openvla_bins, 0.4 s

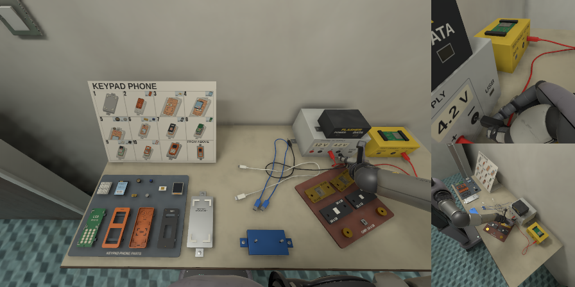R 473 55 643, -19 -21 96, 97 10 21, 0, tips 11 31 104, 13 49 106, 5 38 53, -8 36 47. Base. Camera 587, 0 -61 -79

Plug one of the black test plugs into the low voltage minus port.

128 124 131 128 128 128 0 129 132 126 129 125 126 128 128 128 128 128 128 128 128 128
